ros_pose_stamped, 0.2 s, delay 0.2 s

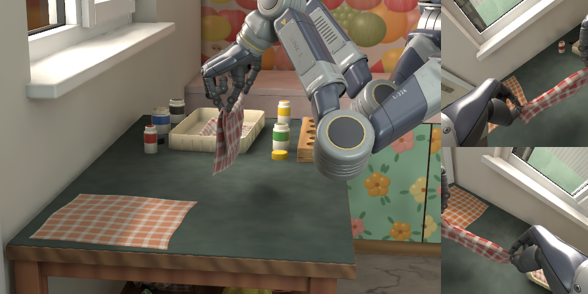R 526 -87 980, 1 13 -99, 100 -9 0, 0, tips 12 42 123, 19 52 124, 6 45 63, -10 43 56, -22 41 51. L 543 109 980, -1 -13 -99, -100 9 0, 0, tips 17 -40 123, 20 -52 124, 6 -45 63, -10 -43 56, -22 -42 51. Base. Camera 371 1498 1278, 12 -96 -26, -99 -13 0
right_pose: {position: {x: 0.5261, y: -0.0869, z: 0.9797}, orientation: {x: -0.738, y: -0.671, z: -0.048, w: 0.042}}
right_gripper: {position: 0.0000}
right_thumb: {thumb_x: 0.0117, thumb_y: 0.0415, thumb_z: 0.1226}
right_index: {index_x: 0.0193, index_y: 0.0515, index_z: 0.1243}
right_middle: {middle_x: 0.0064, middle_y: 0.0453, middle_z: 0.0627}
right_ring: {ring_x: -0.0105, ring_y: 0.0426, ring_z: 0.0558}
right_little: {little_x: -0.0220, little_y: 0.0414, little_z: 0.0509}
left_pose: {position: {x: 0.5426, y: 0.1092, z: 0.9800}, orientation: {x: 0.674, y: -0.736, z: 0.046, w: 0.047}}
left_gripper: {position: 0.0000}
left_thumb: {thumb_x: 0.0172, thumb_y: -0.0402, thumb_z: 0.1229}
left_index: {index_x: 0.0203, index_y: -0.0519, index_z: 0.1243}
left_middle: {middle_x: 0.0064, middle_y: -0.0449, middle_z: 0.0625}
left_ring: {ring_x: -0.0101, ring_y: -0.0435, ring_z: 0.0557}
left_little: {little_x: -0.0219, little_y: -0.0415, little_z: 0.0511}
base: {forward: 0.0000, left: 0.0000, turn_left: 0.000}

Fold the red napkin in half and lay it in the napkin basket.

right_pose: {position: {x: 0.5261, y: -0.0871, z: 0.9797}, orientation: {x: -0.738, y: -0.671, z: -0.048, w: 0.042}}
right_thumb: {thumb_x: 0.0169, thumb_y: 0.0571, thumb_z: 0.1162}
right_index: {index_x: 0.0199, index_y: 0.0354, index_z: 0.1166}
right_middle: {middle_x: 0.0063, middle_y: 0.0454, middle_z: 0.0627}
right_ring: {ring_x: -0.0107, ring_y: 0.0426, ring_z: 0.0558}
right_little: {little_x: -0.0213, little_y: 0.0406, little_z: 0.0516}
left_pose: {position: {x: 0.5426, y: 0.1091, z: 0.9800}, orientation: {x: 0.674, y: -0.736, z: 0.046, w: 0.047}}
left_thumb: {thumb_x: 0.0169, thumb_y: -0.0560, thumb_z: 0.1164}
left_index: {index_x: 0.0196, index_y: -0.0359, index_z: 0.1166}
left_middle: {middle_x: 0.0064, middle_y: -0.0447, middle_z: 0.0627}
left_ring: {ring_x: -0.0100, ring_y: -0.0431, ring_z: 0.0556}
left_little: {little_x: -0.0215, little_y: -0.0415, little_z: 0.0511}
base: {forward: 0.0001, left: -0.1243, turn_left: 0.002}
